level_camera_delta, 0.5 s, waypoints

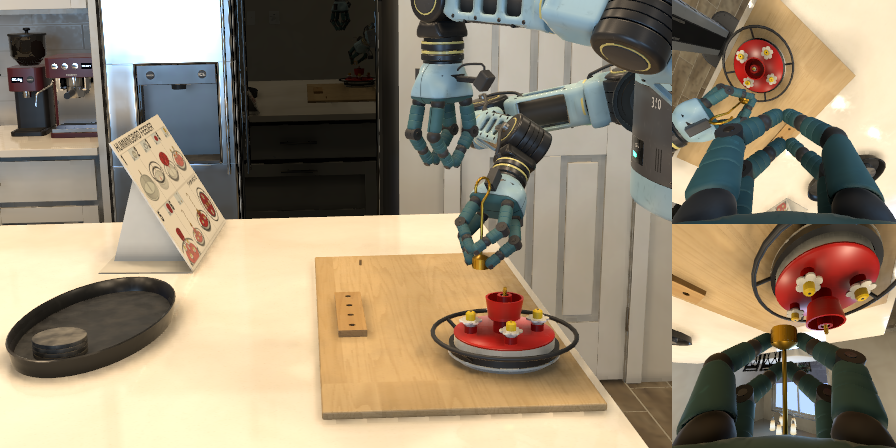R 207 409 1470, -42 67 -61, 83 0 -56, 18, tips 18 -17 130, 19 17 130, -19 6 131, -19 -4 131. L 146 249 1405, 0 100 0, -78 0 -63, 0, tips 19 5 131, 19 -8 130, -19 -4 131, -19 9 130. Base. Camera 567, 0 24 97, 100 2 0

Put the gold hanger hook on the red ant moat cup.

R530499431499488500485t500518492i500471485m500470480r500530479 L500500499t500498499i500504498m500503498r500496498 B500500500
